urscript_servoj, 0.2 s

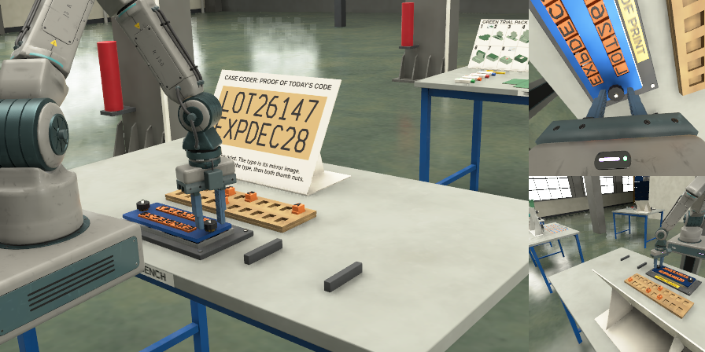R joints -29 42 -45 134 67 30 43, 412 -63 54, 1 -1 -100, 92 -40 2, 37. Torso joints 614. Base. Camera -540 -919 535, 76 57 -29, 59 -81 -5
servoj([-0.5055, 0.7278, -0.7789, 2.3395, 1.1617, 0.5194, 0.7529])
rq_move(168)
set_torso([0.614])
set_base([0.000, 0.000, 0.0000])

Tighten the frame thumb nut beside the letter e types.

servoj([-0.4898, 0.7139, -0.7600, 2.3410, 1.1436, 0.5048, 0.6615])
